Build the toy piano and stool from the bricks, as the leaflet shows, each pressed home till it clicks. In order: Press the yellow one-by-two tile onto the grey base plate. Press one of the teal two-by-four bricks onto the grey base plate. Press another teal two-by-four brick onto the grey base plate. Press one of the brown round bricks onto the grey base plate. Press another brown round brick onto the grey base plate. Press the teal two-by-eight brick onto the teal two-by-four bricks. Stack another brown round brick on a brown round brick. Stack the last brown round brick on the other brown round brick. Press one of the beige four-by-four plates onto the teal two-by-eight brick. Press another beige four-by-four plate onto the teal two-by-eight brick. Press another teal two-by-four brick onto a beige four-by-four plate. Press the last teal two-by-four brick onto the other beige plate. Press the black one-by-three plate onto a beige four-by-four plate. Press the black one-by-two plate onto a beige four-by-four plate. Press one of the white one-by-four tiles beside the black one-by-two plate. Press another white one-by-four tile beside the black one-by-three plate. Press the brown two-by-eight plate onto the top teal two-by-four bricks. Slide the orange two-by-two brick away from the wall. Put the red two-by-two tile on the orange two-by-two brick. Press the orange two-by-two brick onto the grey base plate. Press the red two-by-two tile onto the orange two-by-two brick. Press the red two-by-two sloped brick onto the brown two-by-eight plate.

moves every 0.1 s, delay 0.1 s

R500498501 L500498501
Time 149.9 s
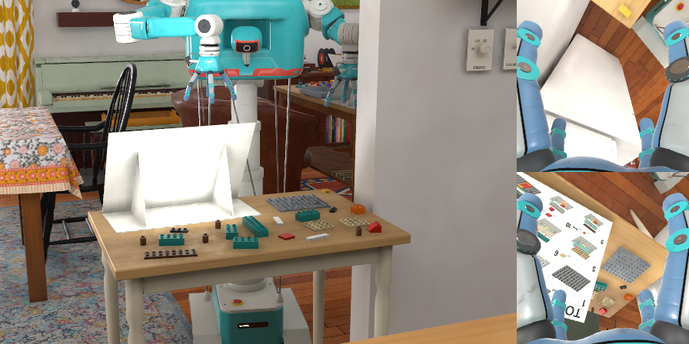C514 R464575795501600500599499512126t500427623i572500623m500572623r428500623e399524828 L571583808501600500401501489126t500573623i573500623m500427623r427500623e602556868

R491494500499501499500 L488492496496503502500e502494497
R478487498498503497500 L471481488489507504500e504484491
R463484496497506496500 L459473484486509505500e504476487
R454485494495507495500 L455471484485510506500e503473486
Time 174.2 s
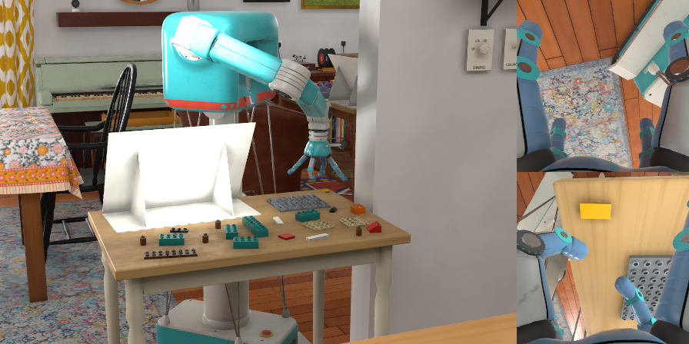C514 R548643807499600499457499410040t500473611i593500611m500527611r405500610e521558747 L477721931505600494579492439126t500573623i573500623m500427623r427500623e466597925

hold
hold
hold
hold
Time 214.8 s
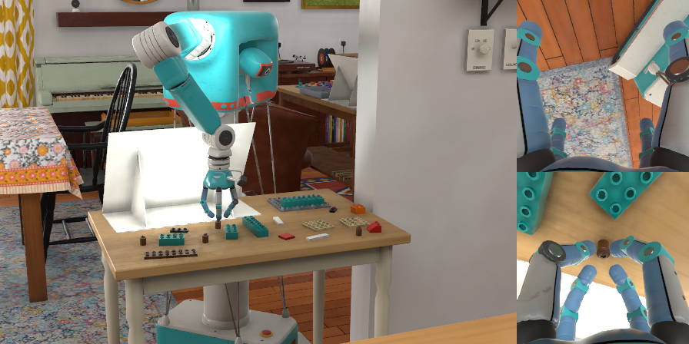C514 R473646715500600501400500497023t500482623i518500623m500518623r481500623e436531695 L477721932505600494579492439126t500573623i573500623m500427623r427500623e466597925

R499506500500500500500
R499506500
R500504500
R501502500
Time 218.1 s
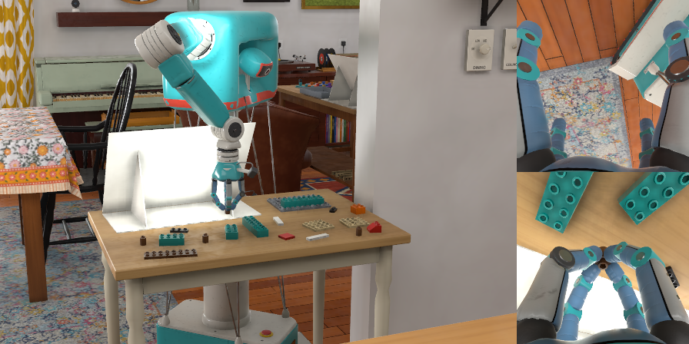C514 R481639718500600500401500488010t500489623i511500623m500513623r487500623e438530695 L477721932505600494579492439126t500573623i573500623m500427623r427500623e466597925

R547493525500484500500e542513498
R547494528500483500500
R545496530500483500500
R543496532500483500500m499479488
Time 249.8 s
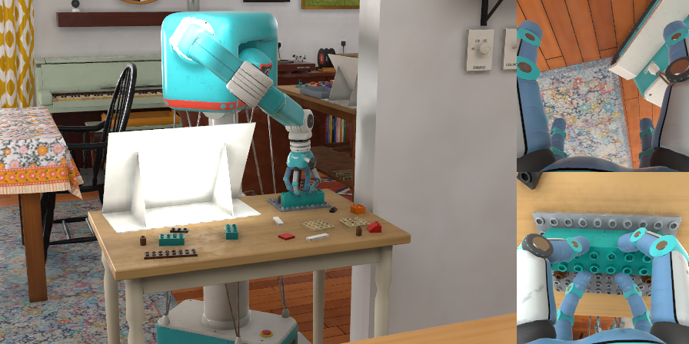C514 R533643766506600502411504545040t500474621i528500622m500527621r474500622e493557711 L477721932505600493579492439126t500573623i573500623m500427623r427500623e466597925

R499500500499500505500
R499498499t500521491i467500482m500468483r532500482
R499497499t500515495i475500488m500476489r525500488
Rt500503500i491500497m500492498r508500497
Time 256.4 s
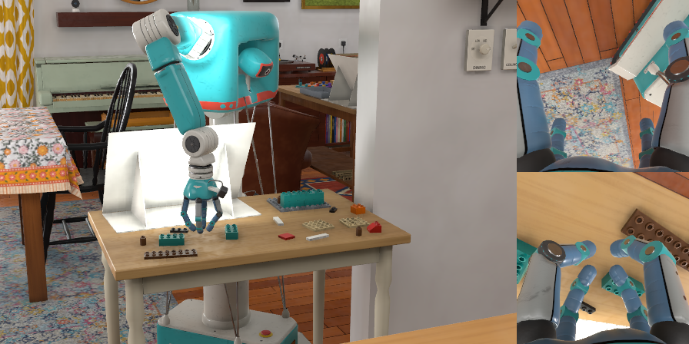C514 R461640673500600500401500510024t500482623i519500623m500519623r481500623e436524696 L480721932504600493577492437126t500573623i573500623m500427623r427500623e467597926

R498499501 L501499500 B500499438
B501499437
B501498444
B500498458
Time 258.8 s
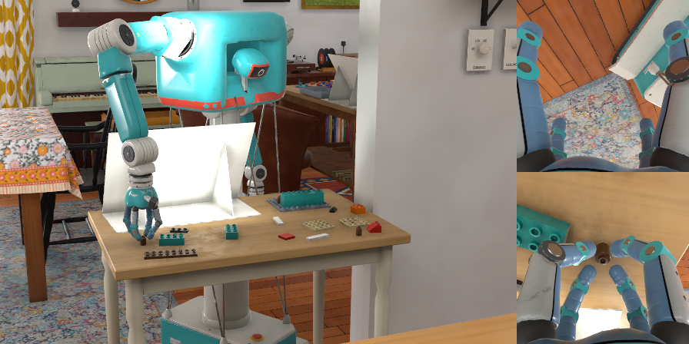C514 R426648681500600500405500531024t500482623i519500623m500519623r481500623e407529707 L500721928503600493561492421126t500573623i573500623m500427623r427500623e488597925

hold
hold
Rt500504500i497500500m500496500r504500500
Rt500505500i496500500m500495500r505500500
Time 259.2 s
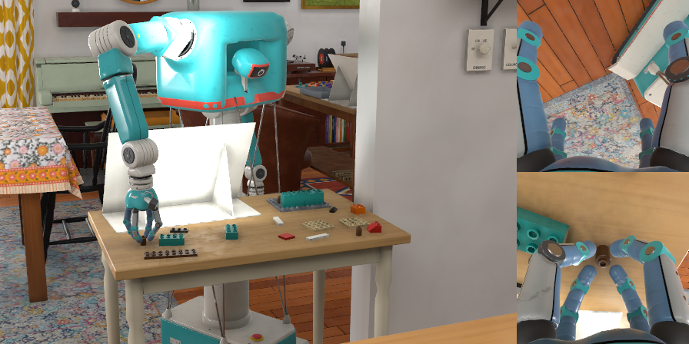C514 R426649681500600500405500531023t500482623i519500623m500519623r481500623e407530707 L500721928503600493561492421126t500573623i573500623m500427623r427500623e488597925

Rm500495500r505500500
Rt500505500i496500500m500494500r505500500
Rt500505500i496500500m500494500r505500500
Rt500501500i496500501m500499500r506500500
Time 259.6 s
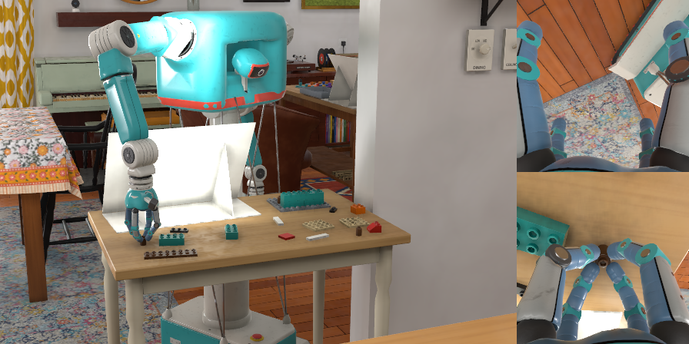C514 R426649681500600500405500531013t500487623i515500623m500514624r486500624e407530707 L500721928503600493561492421126t500573623i573500623m500427623r427500623e488597925

Rt500499499i496500500r501500499
Rt500504498i497500498m500493497r506500497
R500500500t500510496i490500494m500485493r513500493
Rt500514494i483500490m500479489r520500489
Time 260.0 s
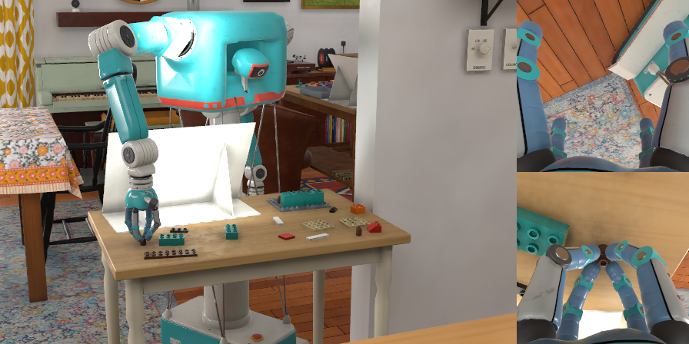C514 R426649681500600500405500531012t500488623i513500623m500513624r487500624e407530707 L500721928503600493561492421126t500573623i573500623m500427623r427500623e488597925

Rt500511495i487500493m500483491r516500491
R500498500
R500496500t500512493i486500492m500481489r517500490
R500492500i485500492m500480489r518500490
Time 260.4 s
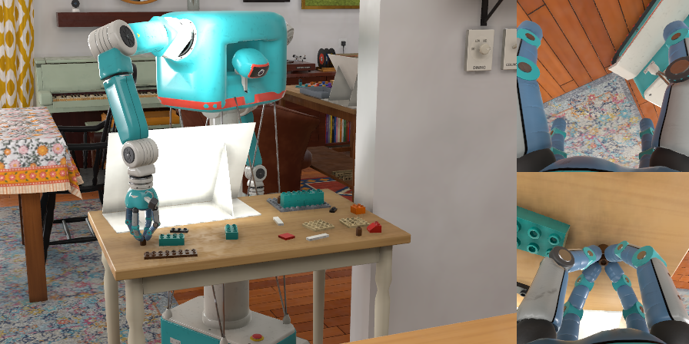C514 R426649681500600500405500531010t500489623i511500622m500512624r489500623e407530707 L500721928503600493561492421126t500573623i573500623m500427623r427500623e488597925

R500489501t500510494i491500495m500483490r514500492
R500485500t500505497i493500496m500489493
R500483500t500506497i492500496m500488493r511500494
R500488500t500499502i503500503m500500502r499500502
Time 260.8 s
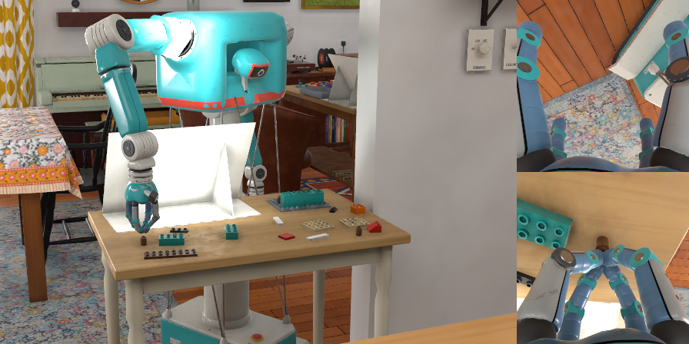C514 R426644681500600500405500531000t500493621i507500620m500507621r494500621e406526708 L500721928503600493561492421126t500573623i573500623m500427623r427500623e488597925

R500495500t500501502i501500503m500498502r501500502
Rt500502501i500500502m500497501
Rt500505500i497500501m500495499r505500500
Rt500498499i503500500m500504498r497500499
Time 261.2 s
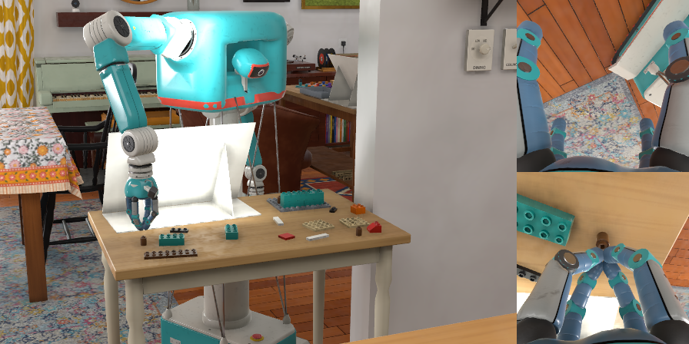C514 R426642681500600500405500531002t500492624i509500623m500508625r492500624e404524708 L500721928503600493561492421126t500573623i573500623m500427623r427500623e488597925

R500498500t500488500i510500500m500511499r489500499
Rm500511499
Rt500491500
hold
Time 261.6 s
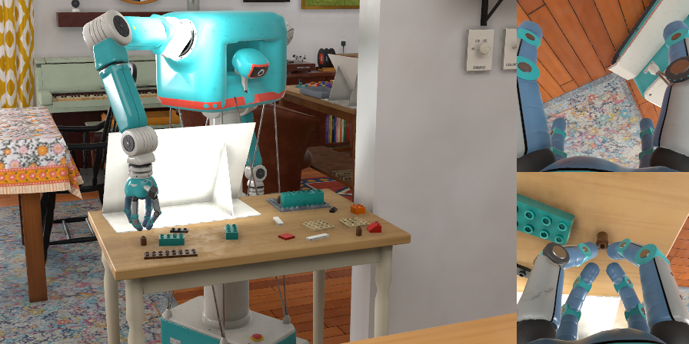C514 R426641681500600500405500531020t500483624i516500623m500516623r484500623e404524708 L500721928503600493561492421126t500573623i573500623m500427623r427500623e488597925

hold
hold
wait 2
R500498500
hold
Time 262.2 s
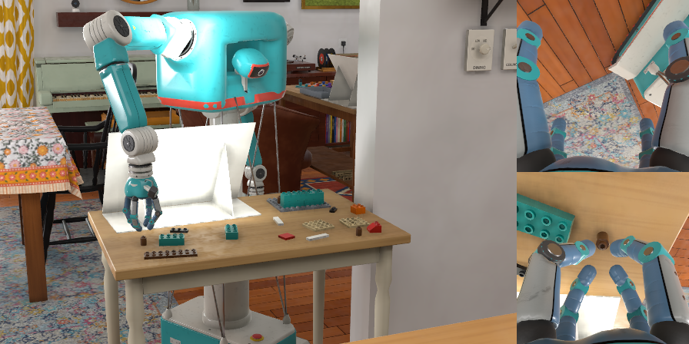C514 R426641681500600500405500531025t500481623i519500623m500519623r481500623e404524708 L500721928503600493561492421126t500573623i573500623m500427623r427500623e488597925

hold
hold
R501509499
R501517499499500500500
R501517499
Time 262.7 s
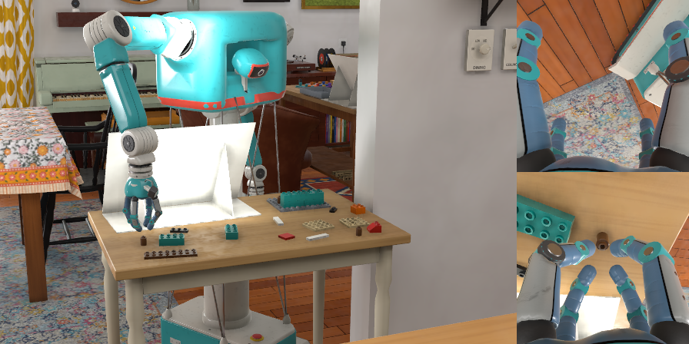C514 R426643681500600500405500531025t500481623i519500623m500519623r481500623e405525708 L500721928503600493561492421126t500573623i573500623m500427623r427500623e488597925

R500511500
R500506500
R500503500
hold
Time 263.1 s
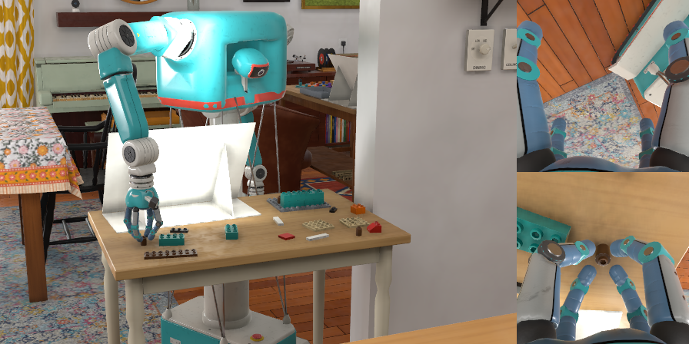C514 R426648681500600500405500531025t500481623i519500623m500519623r481500623e407530707 L500721928503600493561492421126t500573623i573500623m500427623r427500623e488597925

hold
Rt500505500i495500500m500495500r504500500
Rt500506500i494500500r505500500
Rt500506500m500494500r505500500
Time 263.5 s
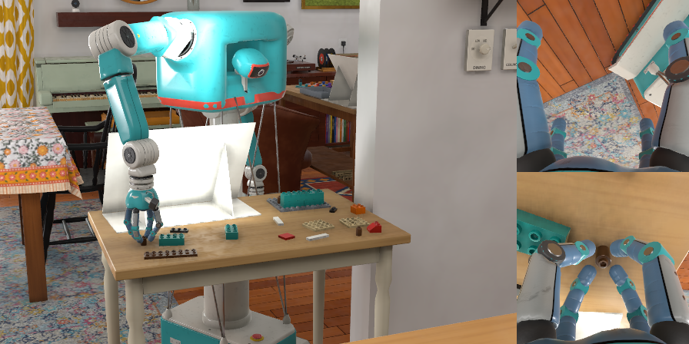C514 R426649681500600500405500531023t500482623i518500623m500518623r481500623e408530707 L500721928503600493561492421126t500573623i573500623m500427623r427500623e488597925

Rt500506500i494500500m500494500r506500500
Rt500506500i494500500m500494500r506500500
Rt500501499i494500499m500499499r501500499
Rt500506496i492500495m500491495r508500495
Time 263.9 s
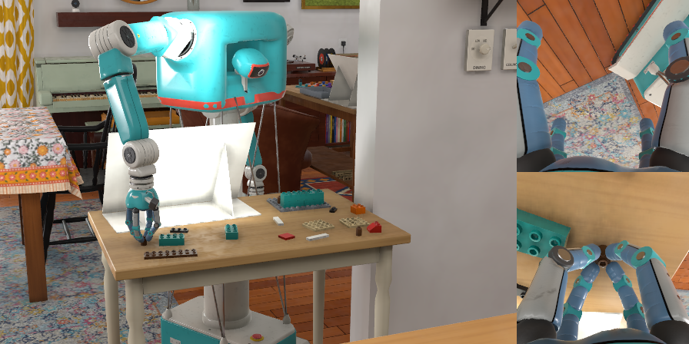C514 R426649681500600500405500531013t500488624i513500624m500514625r486500624e407530707 L500721928503600493561492421126t500573623i573500623m500427623r427500623e488597925

Rt500511493i485500490m500483490r515500491
Ri486500491
R500497500m500485492
R500495500
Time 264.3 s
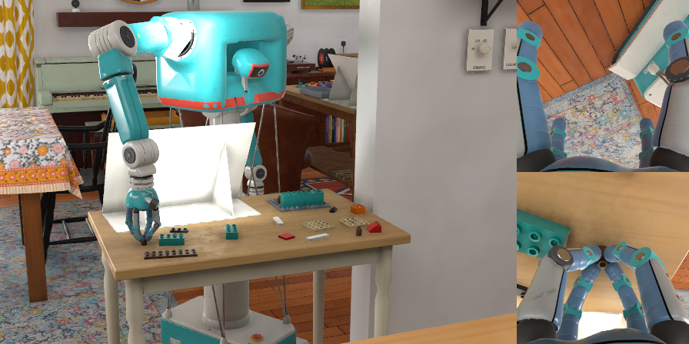C514 R426649681500600500405500531010t500489623i511500623m500512623r487500623e407530707 L500721928503600493561492421126t500573623i573500623m500427623r427500623e488597925

R500492500
R500489500
R500484500
R500482500
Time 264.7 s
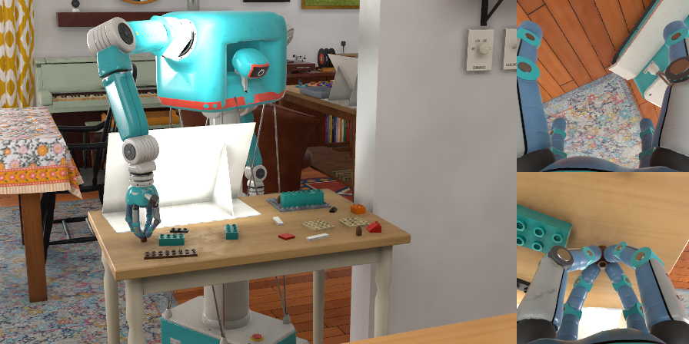C514 R426646681500600500405500531010t500489623i511500623m500512623r487500623e406528707 L500721928503600493561492421126t500573623i573500623m500427623r427500623e488597925

R500488501
hold
R500499500
hold
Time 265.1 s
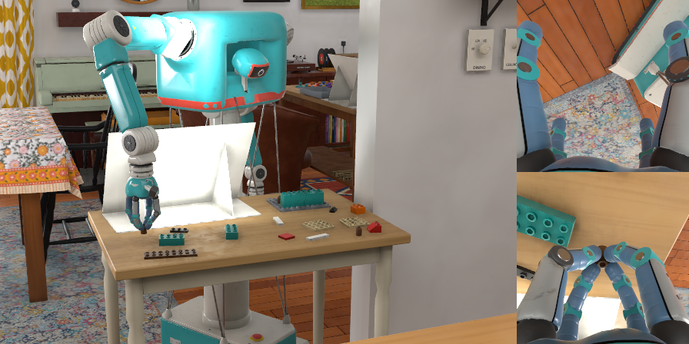C514 R426641681500600499405500531010t500489623i511500623m500512623r487500623e404524708 L500721928503600493561492421126t500573623i573500623m500427623r427500623e488597925

R500498500
R500495500
R500492500
R500493500
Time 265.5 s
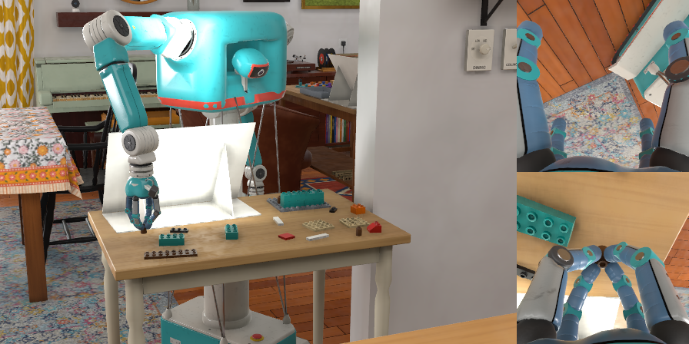C514 R426641681500600500405500531010t500489623i511500623m500512623r487500623e404524709 L500721928503600493561492421126t500573623i573500623m500427623r427500623e488597925

hold
hold
hold
Ri487500493m499485492 B500500505
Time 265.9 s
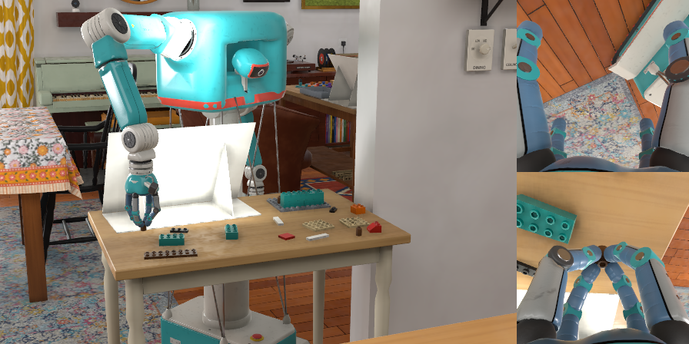C514 R426639681500600500405500531010t500489623i511500623m500512623r487500623e403523709 L500721928503600493561492421126t500573623i573500623m500427623r427500623e488597925

B500500519
Rm499485492 B500500537
R501499500m499485492 L499499500 B500500551
R502499500m499485492 B500500554
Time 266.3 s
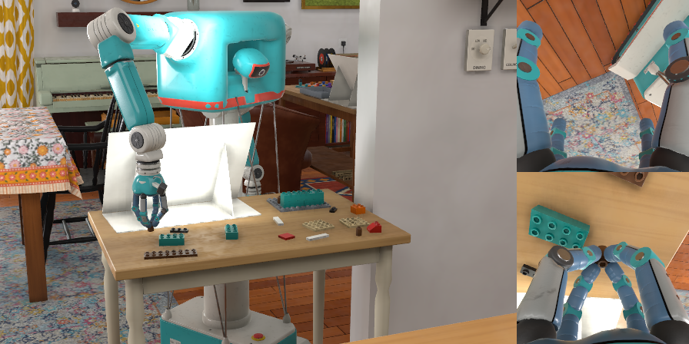C514 R434639679500600500404500527010t500489623i511500623m500512623r487500623e409523706 L496721929503600493565492424126t500573623i573500623m500427623r427500623e484597925

Rm499485492 B500500546
Rm499485492 B500501530
R499499500m498485492
R498499500m498485492 L501499500
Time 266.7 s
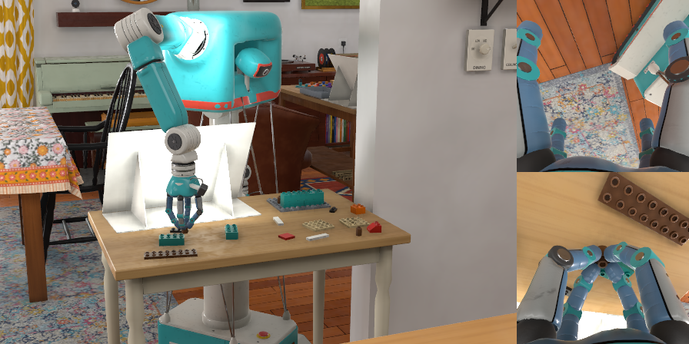C514 R454639675500600500401500515010t500489623i511500623m500512623r487500623e426523699 L485721931504600493573492433126t500573623i573500623m500427623r427500623e474597926

Rm498485492
Rm498485492
Rm498485492
Rm498485492
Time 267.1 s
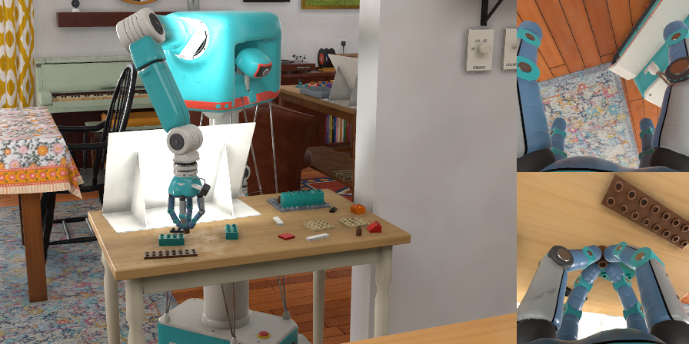C514 R454639675500600500401500514010t500489623i511500623m500512623r487500623e426523699 L484721931504600493574492433126t500573623i573500623m500427623r427500623e473597926

Rm498485492
Rm498485492
Rm498485492
Rm498485492
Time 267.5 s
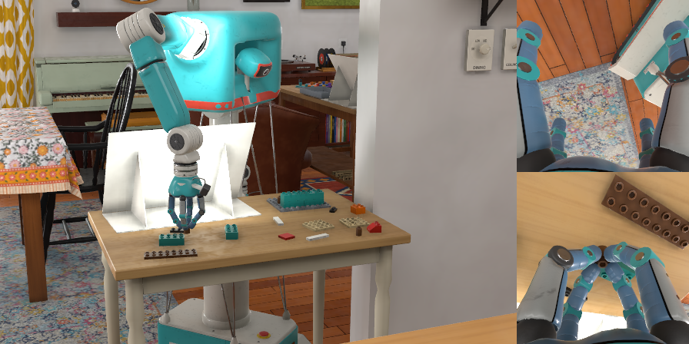C514 R454639675500600500401500514010t500489623i511500623m500512623r487500623e427523699 L484721931504600493574492433126t500573623i573500623m500427623r427500623e473597926

R509497502500498500500m498485491 B500500500
R524493505500495500500m498485491
R539491508500491500500m498485492
R548492511500489501500m498485492
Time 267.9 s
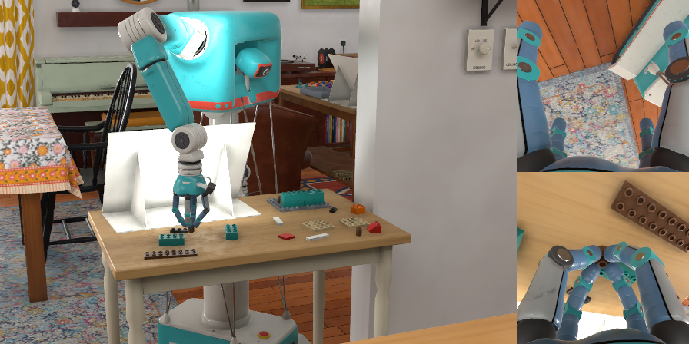C514 R459638676500600500401500511010t500489623i511500623m500512623r487500623e428523698 L484721931504600493574492433126t500573623i573500623m500427623r427500623e473597926

R552494514500488501500m498485492
R553495517499487500500m498485492
R551495520499486500500m498485492
R549495524500485500500m498485492e534505498
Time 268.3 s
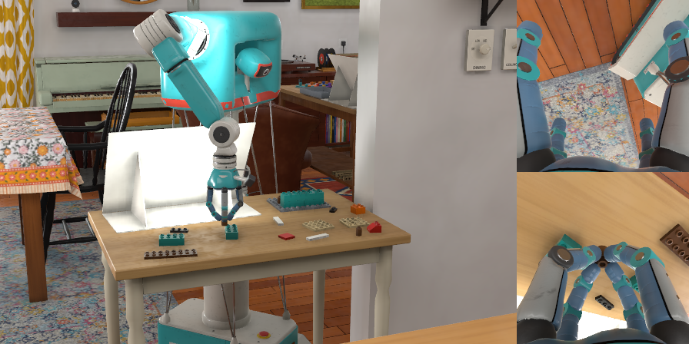C514 R480636682500600499400499493010t500489623i511500623m500512623r487500623e439524696 L484721931504600493574492433126t500573623i573500623m500427623r427500623e473597926

R547496527500485500500m498485492r515500492e535504500
R544496531499485500500m498485492e535503502
R541496536499484500500t499510495m498485492
R537496540500483500500t499510495m498485492
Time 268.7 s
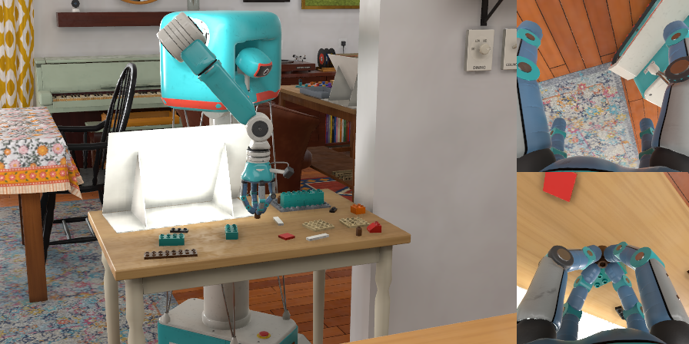C514 R501634693500600498404499471010t500489623i511500623m500512623r487500623e453526696 L484721931504600493574492433126t500573623i573500623m500427623r427500623e473597926

R532497543500483500500t499510495m498485492
R528497546499483500500t499510495m498485492
R522498550499484500500t499510495m497485492
R517498552500484500500t499510495m497485492e531503510
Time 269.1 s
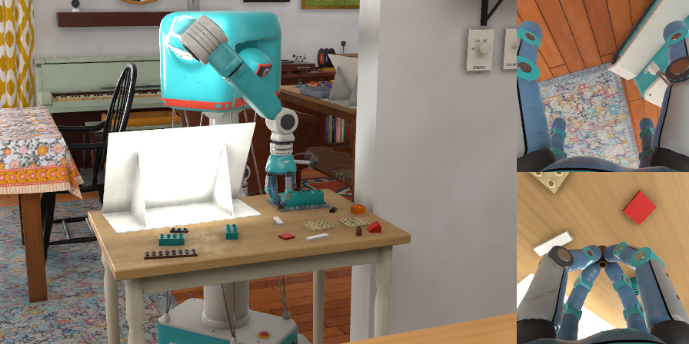C514 R515633711500600497415498448010t500489623i511500623m500512623r487500623e467528698 L484721931504600493574492433126t500573623i573500623m500427623r427500623e473597926

R511499553500484500500t499510495m497485492e531503511
R506499554500485500500t499510495m497485492
R501500554500485500500t499510495m497485492
R498500554500486500500t499510495m497485492
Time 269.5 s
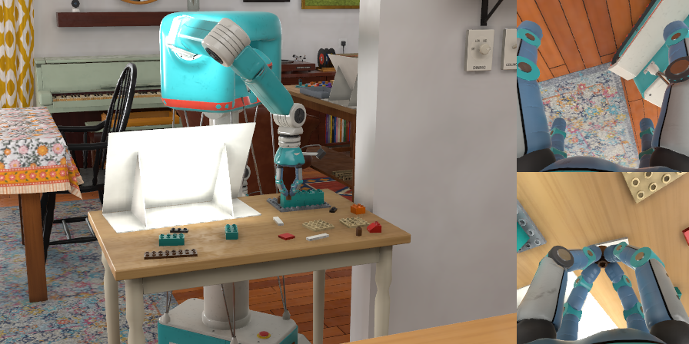C514 R521633734500600497429498429010t500489623i511500623m500512623r487500623e480530703 L485721931504600493574492433126t500573623i573500623m500427623r427500623e473597926

R495501555500487500500t499510495i488500493m497485492
R492502554500487500500t499510495m497485492e529514520
R490504549500489500500t499510495m497485492e528515522
R490505542500491500500t499510495m497485492
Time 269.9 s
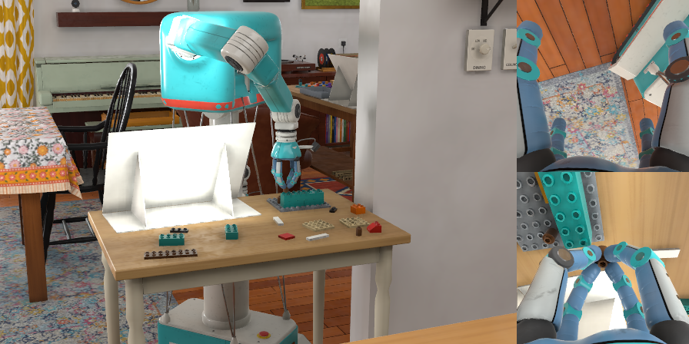C514 R519634757501600496445498417010t500489623i511500623m500512623r487500623e492535709 L484721931504600493574492433126t500573623i573500623m500427623r427500623e473597926

R492509530500493500500t499510495m497485492
R495513516t499510495m497485492
R498512505t499510495m497485492
Rt499510495m497485492
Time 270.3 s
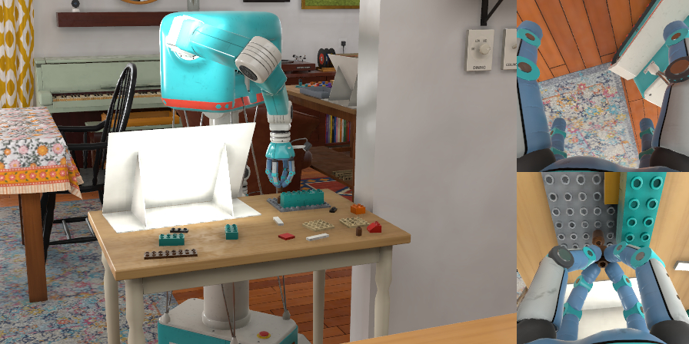C514 R516638771501600496454497411010t500489623i511500623m500512623r487500623e499542716 L484721931504600493574492433126t500573623i573500623m500427623r427500623e473597926

R500500500t499510495m497485492
Rt499510495m497485492
Rm497485492
R499500500m497485492
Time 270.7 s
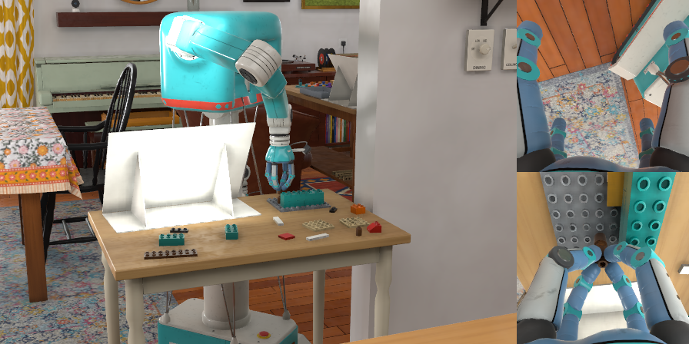C514 R516640771501600496454497411010t500489623i511500623m500512623r487500623e499544717 L484721931504600493574492433126t500573623i573500623m500427623r427500623e473597926

R499503501499499499500m497485492
R500504501m497485492
R500503501m497485492
R500502500500497500500m497485492
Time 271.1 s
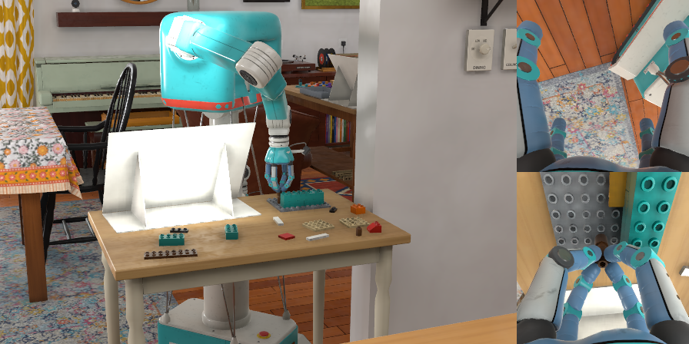C514 R516641771502600495454497411010t500489623i511500623m500512623r487500623e499545717 L484721931504600493574492433126t500573623i573500623m500427623r427500623e473597926

R500502500500490500500m497485492
R500502500t499511493i486500492m497483490r517500490
R499503500500504500500t499513493i484500491m497481489r518500490
R499503500500514500500t499514492i482500489m497479487r520500488
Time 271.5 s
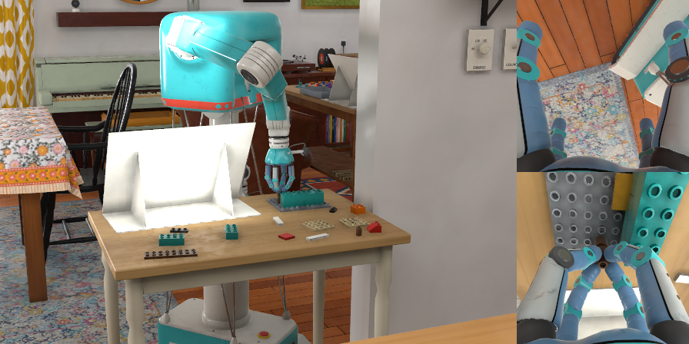C514 R516642771503600496462497407010t500489623i511500623m500512623r487500623e500545718 L484721931504600493574492433126t500573623i573500623m500427623r427500623e473597926

R500503500500518500500t499513493m497479488
R500504500t499513493m497479488
R500504500500496500500t499513493m497480488r519500490e502500502
R500504500500489500500t499513493m497479488e505496503
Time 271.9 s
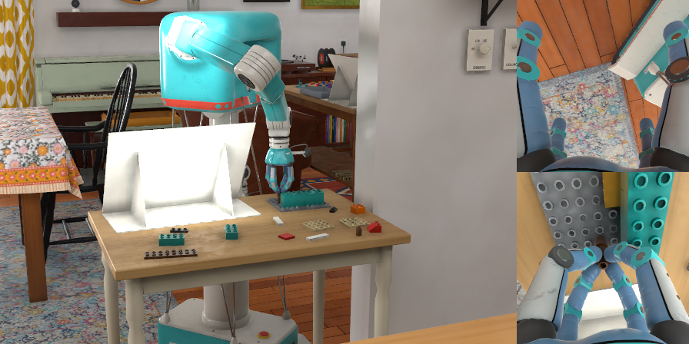C514 R516642771502600495445497416010t500489623i511500623m500512623r488500622e498547717 L484721931504600493574492433126t500573623i573500623m500427623r427500623e473597926

Rt499513493m497479488
Rt499513493m497479488r519500489
Rt499513493m497479488
Rt499513493m497479488
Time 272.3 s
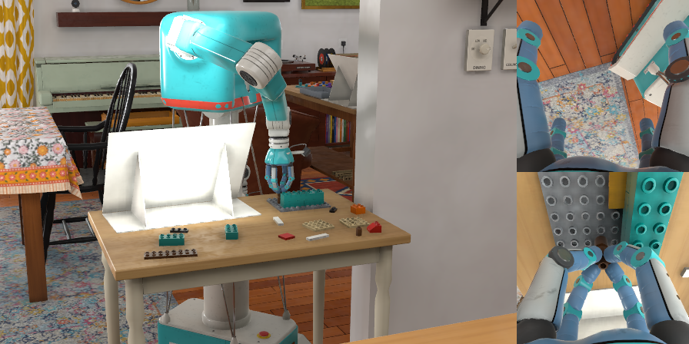C514 R516642771503600495454497411010t500489623i511500622m500513623r487500623e499545717 L484721931504600493574492433126t500573623i573500623m500427623r427500623e473597926

R500502500t499513493m497479488
R500498500t499513493m497479488
R500497500t499513493m497479488
Rt499513492i483501490m497479487
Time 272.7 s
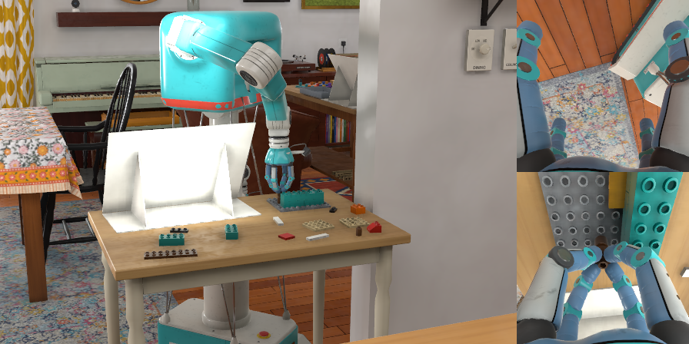C514 R516642771503600495454497411010t500489623i511500623m500512623r487500623e499545717 L484721931504600493574492433126t500573623i573500623m500427623r427500623e473597926

Rt499513492m497479487
R500500500t499514492m497479487
R500501500500496500500t499513492i483501490m497479487
R500502500500489500500t499513492i483501490m497479487
